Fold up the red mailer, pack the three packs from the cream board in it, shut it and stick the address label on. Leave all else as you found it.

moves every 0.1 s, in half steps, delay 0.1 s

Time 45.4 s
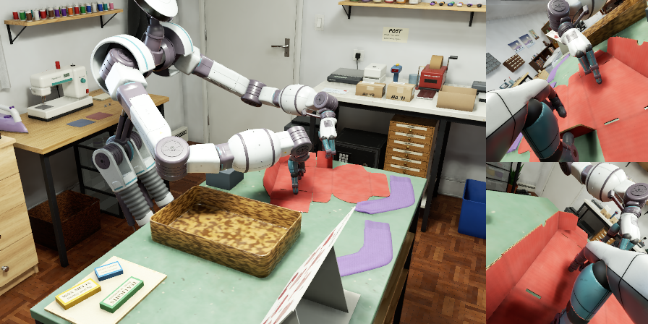C524 R555705665509600500522498598074t522490652i522616656m508554593e443654605 L591697705509598482501518598017t524471634i526422633m509446591e516660824

Ri505504499 L493518437i502510495m500500496
Ri504504499 L493530443496500499500t501489496i501509499m500500496
L496534451494500500500t500504502i498488506m500501504
Ri504503500 L500530462t500506503i497485505m500501505
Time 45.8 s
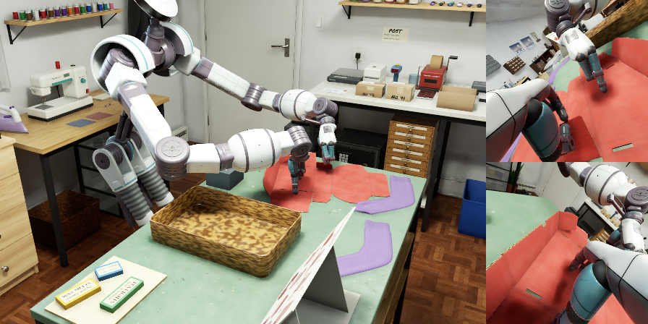C524 R555705665509600500522498598075t522490652i522617655m508554593e443654605 L589701693509597479501521598000t524457629i528432632m509446586e516663815

Ri504502501 L504510494t500509505i498486504
Ri504501501 L509488526504500499500t500506504i500497501m500499503e507484525
Ri504500501 L516474552506500500500
L521482561512504504500
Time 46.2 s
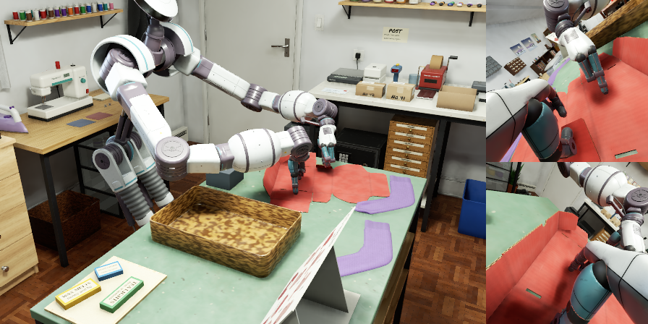C524 R555705665509600500522498598074t522491652i522617656m508554593e443654605 L589700694509597480501520598012t524465635i526419636m509446592e516664814

L526500563525512511500t500500499
Ri505502500 L530512557537518515500t500497498
Ri505503499 L522514535530514513500
L511508513
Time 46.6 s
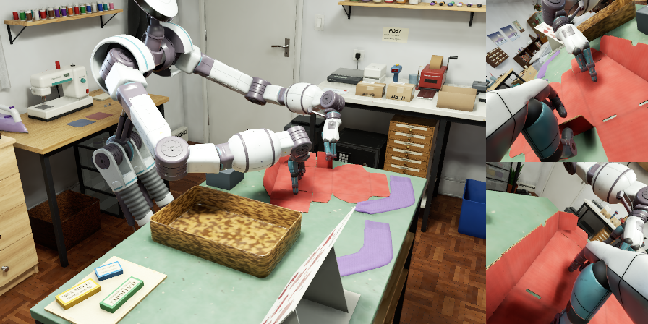C524 R555705665509600500522498598075t522490652i522616656m508554593e443655605 L593699707502600497508503600012t524465634i526420636m509446593e521656816

Ri504503500
hold
Ri504502500
Ri504502500
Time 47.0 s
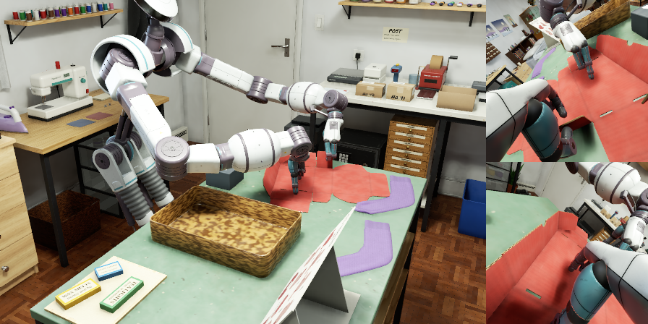C524 R555705665509600500522498598075t522491652i522617656m508554593e443655605 L593699708500600500509500600010t524464633i526420636m509446593e523653814

L505508496
Ri504501500
hold
L506506498
Ri504500501
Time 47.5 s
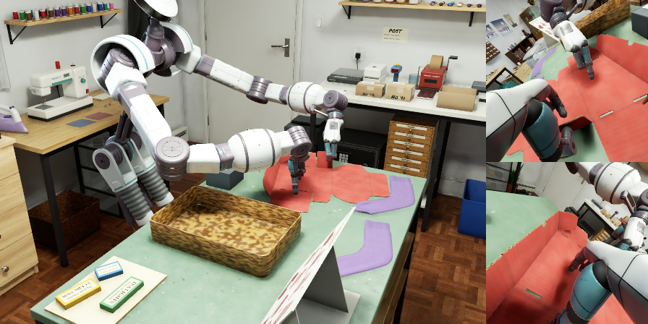C524 R555705665509600500522498598075t522490652i522617655m508554593e443655605 L593699708500600500509500600010t524464633i526420636m509446593e523653813

Ri504499501
Ri504498501
Li500503500
Lt499497500i500506500
Ri504498501
Lt500496500i501506500
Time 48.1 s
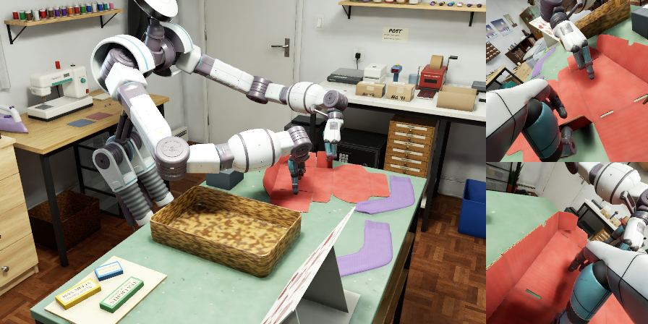C524 R555705665509600500522498598075t522490652i522616656m508554593e443655605 L593699708500600500509500600008t524463633i526423636m509446593e523653813

Ri504497501 Li501506500
Lt501497500i501506500
Lt500496500i500506500
Lt500496500i500505500
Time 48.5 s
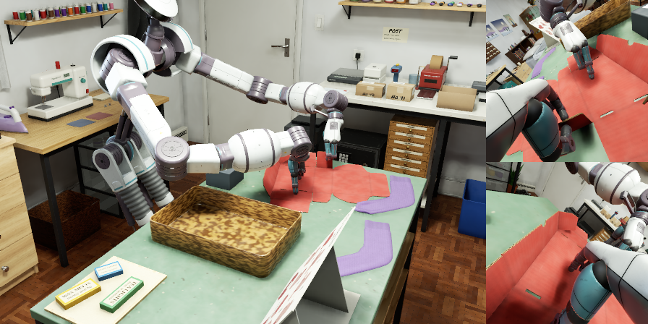C524 R555705665509600501522498598075t522490652i522616656m508554593e443655605 L593699708500600500509500600001t524459634i527430636m509446593e523653813

Lt500495500
Lt500495499
Ri504497501 Lt500496498i501505497m500500499
Lt502489494i503513492m500500497
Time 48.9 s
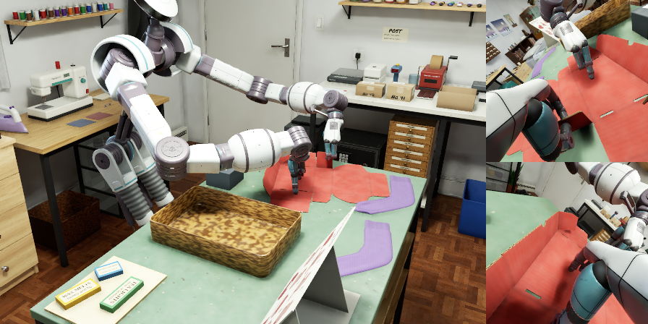C524 R555705665509600501522498598075t522490652i522616656m508554593e443655605 L593699708500600500509500600000t524455634i528434636m509446593e523653813

Lt503482489i505519486m500501496
Ri504496501 Lt503481488i505520485m500500496
Lt503480489i505521485m500500496
Lm500500496
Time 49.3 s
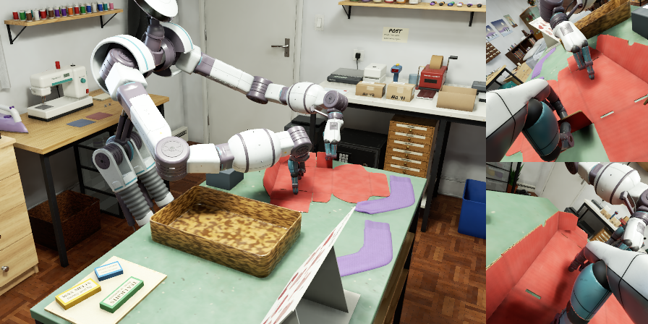C524 R555705665509600501522498598075t522490652i522616656m508554593e443655605 L593699707500600500510500600000t524453633i528435636m509446589e523653813

Lm500500496
Lm500500496
Ri504495501
Li505522484m500500496
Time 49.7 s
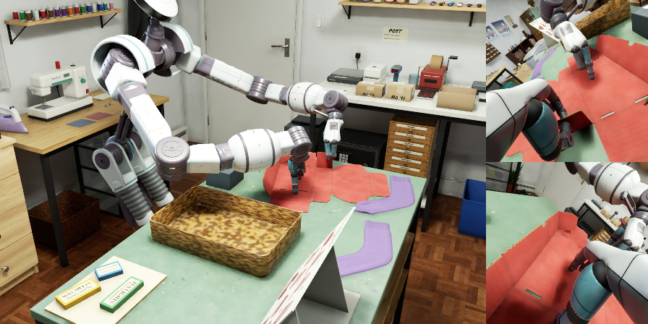C524 R555705665509600501522498598075t522490652i522616656m508554593e443655605 L593699707500600499510501600000t524453633i528435636m509446584e522653813

L496498506501500497500
Ri504494502 L478488510501500496500
L462482513502500493500m500498498
Ri503493502 L455482516502498493500
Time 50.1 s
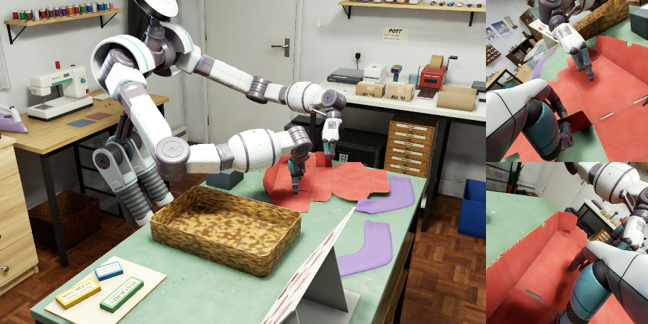C524 R555705665508600501521497598075t522490652i523616656m508554593e443655605 L591698708502600499510501599000t524453633i528435636m509446580e522654816

L450488513500498494500
Ri501494501 L446496510500500494500e482504553
Ri500495501 L446508510500502494500e483504548
Ri500496500 L446520510500500494500
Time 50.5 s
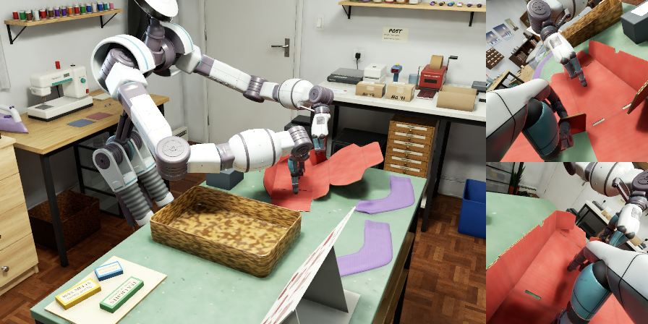C524 R555705666508600501520497598074t521490652i525616657m508554593e444655606 L581694711509600499509501600000t524453633i528435636m509444579e518655827

Ri499496500 L448532509500500494500
Ri499497500 L453542510502500493500
L467542507
L486534503502502499500
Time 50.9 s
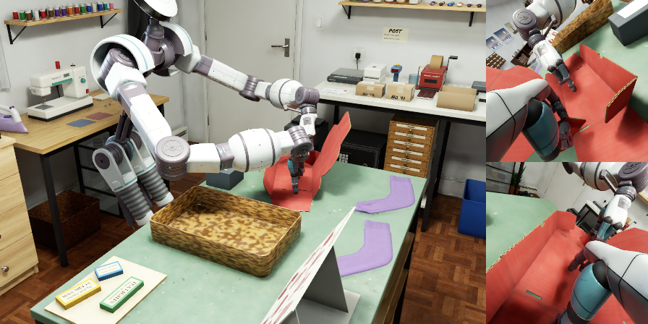C524 R554705666508600501520498598074t519491652i523617656m508554593e444655606 L570696712516599498509501600000t524453632i528435636m509444579e513657835

Ri500496501 L512516498501502504500
L536500494503500509500
Ri500495501 L556490489504500511500
L566490488504500511500
